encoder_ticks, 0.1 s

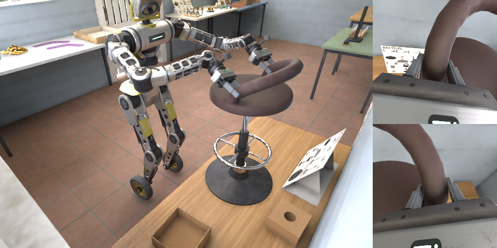R joints 74 22 -74 88 16 -79 -122, 654 -96 648, 87 -13 -47, -2 -97 23, 52. L joints 57 41 -45 89 43 -52 -156, 669 220 647, 84 -23 -48, -26 -97 1, 52. Torso joints 442. Base. Camera 1031 -908 1094, -52 64 -56, 79 62 -3
2895,2294,1209,3052,2231,1152,656,52,2698,2514,1536,3066,2535,1458,268,52,442,0,0,2048

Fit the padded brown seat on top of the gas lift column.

2882,2306,1207,3077,2225,1150,664,42,2680,2523,1535,3087,2515,1457,290,42,442,0,0,2048
